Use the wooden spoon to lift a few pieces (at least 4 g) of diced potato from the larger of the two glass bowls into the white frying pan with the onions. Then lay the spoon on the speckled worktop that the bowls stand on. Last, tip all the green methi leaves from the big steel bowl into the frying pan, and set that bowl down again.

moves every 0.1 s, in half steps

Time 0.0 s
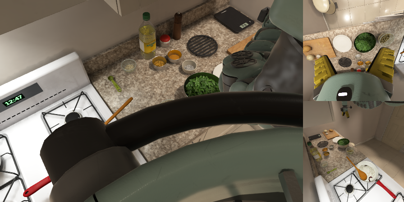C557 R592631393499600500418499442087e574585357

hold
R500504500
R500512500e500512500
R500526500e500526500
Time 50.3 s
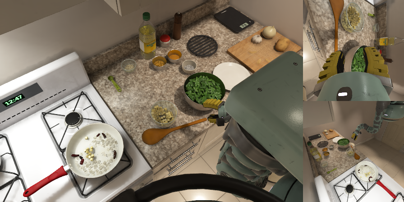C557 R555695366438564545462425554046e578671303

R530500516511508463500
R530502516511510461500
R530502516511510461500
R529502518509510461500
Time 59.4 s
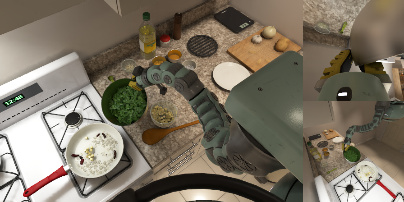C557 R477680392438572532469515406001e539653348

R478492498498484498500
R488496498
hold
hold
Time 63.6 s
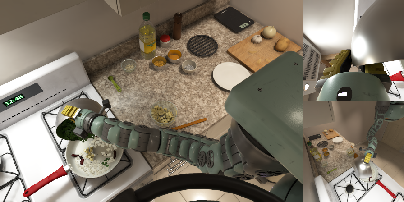C557 R424664346413517546520598503001e510665319

R509504465523492517500
R510506467521492516500
R510506469519492516500
R509508473518492514500
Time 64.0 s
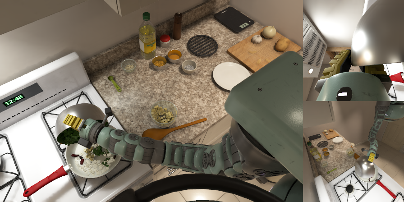C557 R426665340410502543510598516001e514673311

R508508479516494511500
R507512483515494507500
R511526486512494502500
R509522485512494502500
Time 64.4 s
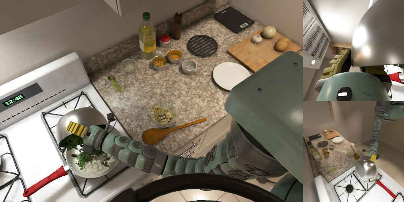C557 R428669335408492538502596527002e515677300

R503498484511496508500e480484443
R497482485512496512500e479480459
R498484489510496512500e486486479
R503496494e497496493
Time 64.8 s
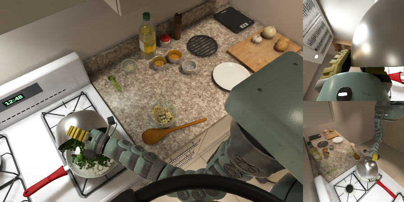C557 R429668332408484535495594532002e512674292

hold
R500498502504500501500
hold
hold
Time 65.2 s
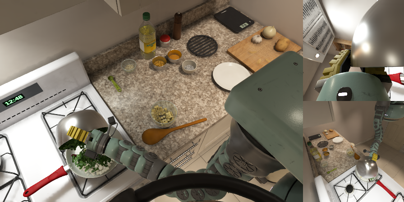C557 R429668332408482534494594534002e512674292

hold
hold
R500498500504500501500
hold
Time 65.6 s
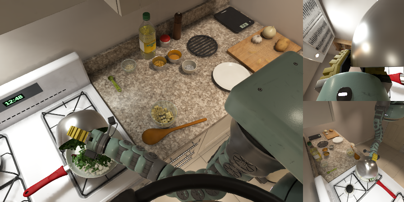C557 R429668332408482534494594535002e512674292

hold
hold
hold
hold
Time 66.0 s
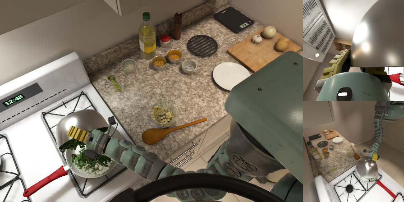C557 R429668332408482534494593535002e512674292

hold
hold
hold
hold
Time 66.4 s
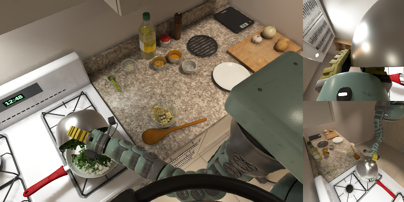C557 R429668332408482534494593535002e512674292

hold
hold
hold
hold
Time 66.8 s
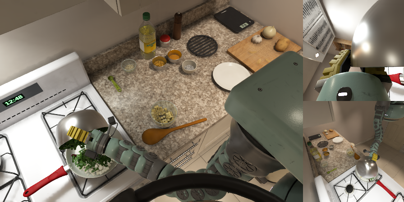C557 R429668332408482534494593535002e512674292

hold
hold
hold
hold
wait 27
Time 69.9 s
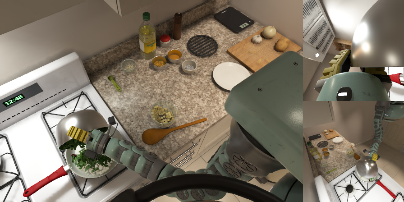C557 R429668332408482534494593535002e512674292

hold
hold
hold
hold
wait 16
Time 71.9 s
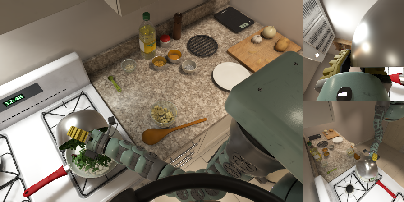C557 R429668332408482534494593535002e512674292

hold
hold
hold
hold
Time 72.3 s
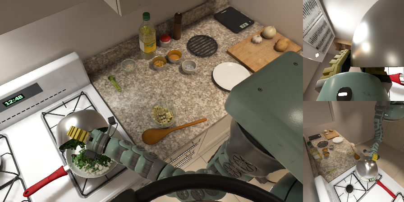C557 R429668332408482534494593535002e512674292

hold
hold
hold
hold
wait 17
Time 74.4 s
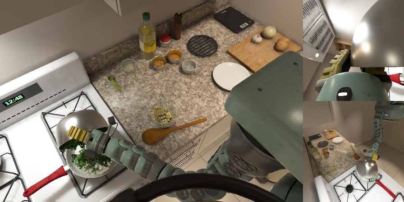C557 R429668332408482534494593535002e512674292

hold
hold
hold
hold
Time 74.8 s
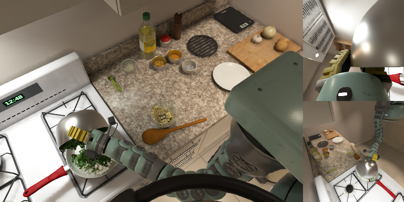C557 R429668332408482534494593535002e512674292

hold
hold
hold
hold
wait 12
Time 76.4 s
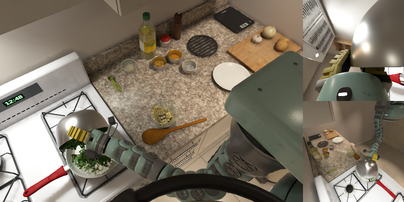C557 R429668332408482534494593535002e512674292

R502500498502500498500
R507502495503500496500
R512504492503502493500
R516504493505502493500
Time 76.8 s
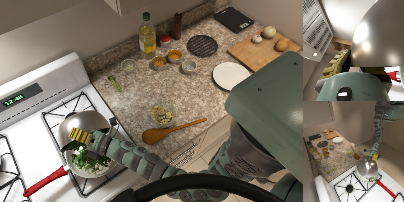C557 R431669331407485535498593536002e514675291

R516504493507502493500
R516506493507502495500
R514508490507500497500
R512508492508498500500
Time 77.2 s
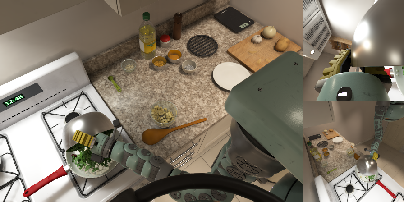C557 R434671329407486534501592540002e517676289

R507508497508498500500
R502506498508498501500
R500506500507498503500
R498506502509496504500
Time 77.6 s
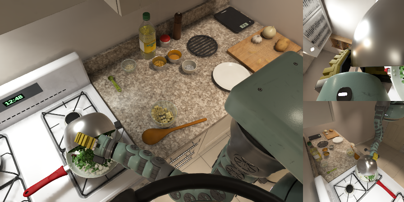C557 R435673329407484533500590544002e518676288

R495506503509496504500
R495504507509496506500
R493504507507498505500
R490504508507496503500
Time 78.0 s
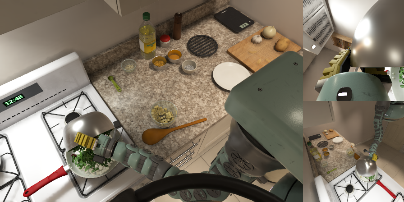C557 R434674330407479529496588548002e516677291

R490502508507496503500
R492502509507496503500
R493500507507498503500
R492498509507498503500
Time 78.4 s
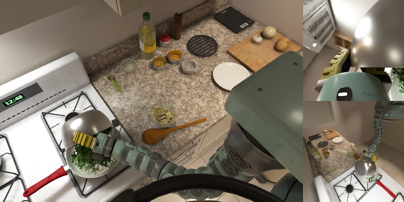C557 R432675331407476527493585552002e514677294

R492498509507498503500
R495498505507498503500
R496496501507498503500
R498494500507496505500
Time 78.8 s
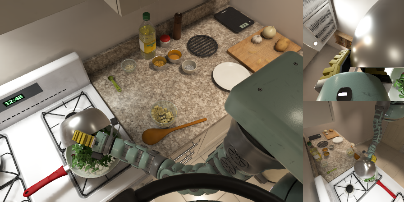C557 R431674332407473524490583555002e513677297

R498494498507496505500
R499494496507496505500
R499494494507496503500
R501492494509496506500
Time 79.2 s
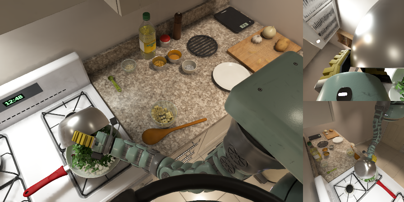C557 R431674331407469520486580558002e513678299

R503488493509496506500
R506486491509496506500
R506482489509496506500
R507482487511496506500
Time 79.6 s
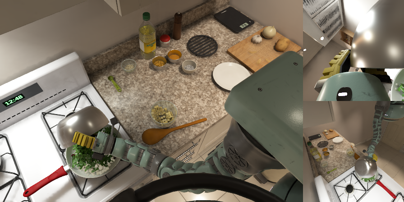C557 R432671329408464516481576562002e513678299

R509480485511496506500
R509478483509496506500
R511472484509498508500
R511470484509498508500
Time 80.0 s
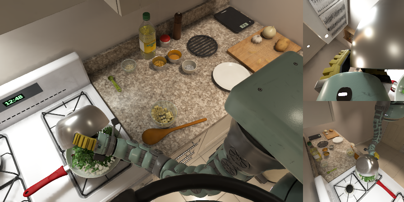C557 R434666326409460512477572566002e515678297

R511472484507498505500
R509474485507498505500
R508476489
R506484489
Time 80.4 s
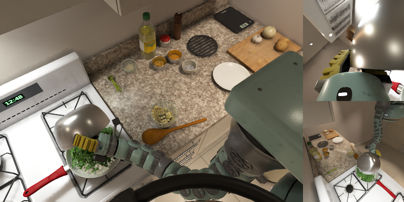C557 R436662323410458510475569568002e516678294

R503490493504500503500
hold
hold
hold
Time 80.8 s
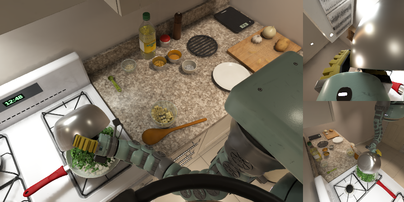C557 R437661322410457510474569568002e517678293

hold
hold
hold
hold
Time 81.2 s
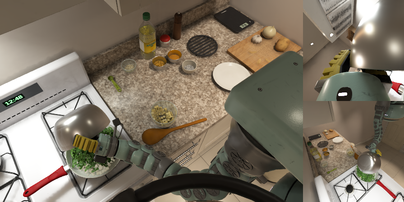C557 R437661322410457510474569568002e517678293

hold
hold
hold
hold
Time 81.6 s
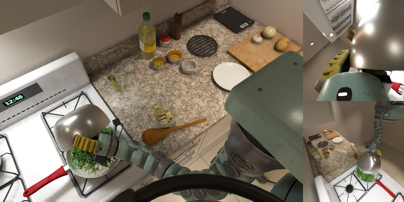C557 R437661322410457510474569568003e517678293

hold
hold
hold
hold
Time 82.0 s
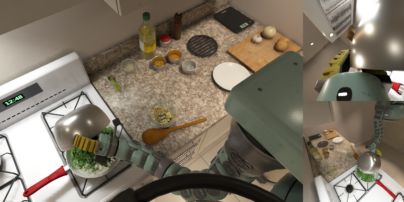C557 R437661322410457510474569568003e517678293

hold
hold
hold
R491504506500502498500
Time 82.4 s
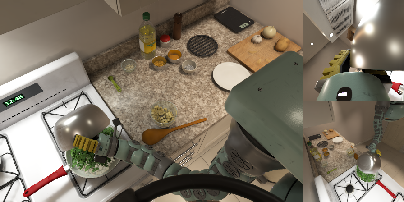C557 R437661322410457510474569568003e517678293

R484510511498502498500
R474518520497504495500
R469524525495506493500
R464528528493510493500
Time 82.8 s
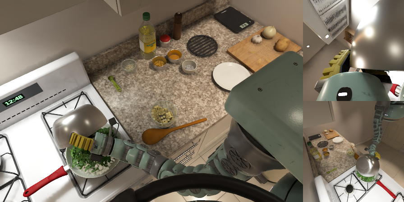C557 R432665326409460514478572566003e513677296

R464530530493510493500
R469534525494508491500
R476532520494506491500
R484532509493506493500
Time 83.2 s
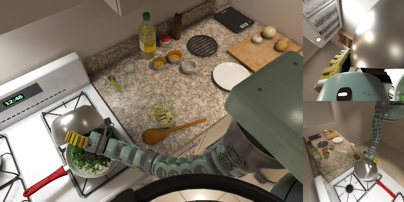C557 R426671330408466521486576563002e508676301

R491528502493506493500
R500520492495504495500
R505512485497502495500
R510506478496502497500
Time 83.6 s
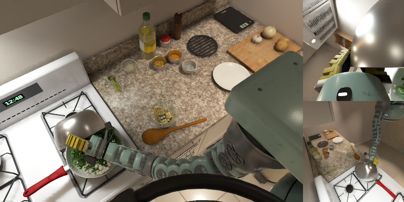C557 R426676329408471525491580559002e508676300

R513500474
R513498472498502500500
R514498470
R516498470
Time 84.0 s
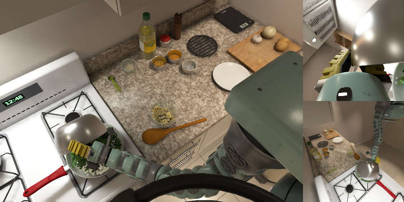C557 R429676323408472527492581558002e511676292

R516500470
R515498472
R515498472
R516500470
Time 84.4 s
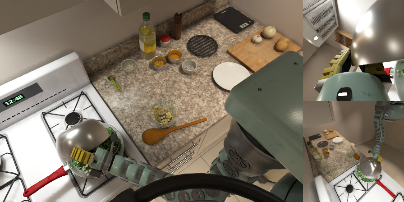C557 R432676318408472527492581558001e514676286

R515498472502498500500
R515498472504498503500
R515498472504498503500e509496473
R515500472504500503500
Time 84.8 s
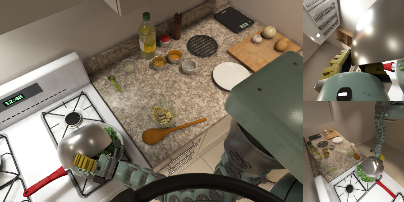C557 R435676312408471526491580559001e517676280

R517498475506498503500
R517500475506498503500
R517502475506498503500
R515498476505498505500
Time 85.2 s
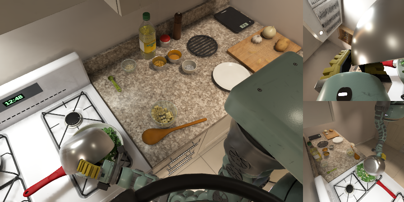C557 R439676307408469524489578562001e520676276

R516494479507496505500
R515488483509496506500
R515484486511496506500
R513478494511496508500
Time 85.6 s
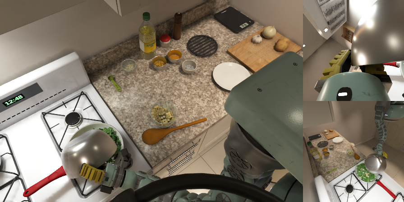C557 R442674303409464519484574566002e523677274

R512476502509496508500
R506472509507496505500
R501470518507498503500
R494466529
